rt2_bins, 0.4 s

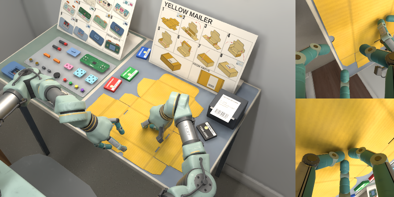R 585 -43 17, 1 47 -88, -1 88 47, 11, tips 0 -9 143, 14 8 147, -14 8 147. L 422 -16 83, 35 -36 -86, 92 30 25, 60, tips 0 38 147, 33 -19 147, -33 -19 147. Base. Camera 24 -425 1015, 52 36 -78, 57 -82 0

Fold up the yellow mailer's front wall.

0 115 128 127 128 128 128 211 128 123 130 128 128 128 128 128 128 102 130 121 128 128 128 147 128 128 128 128 128 128 128 128 128 128 128 128
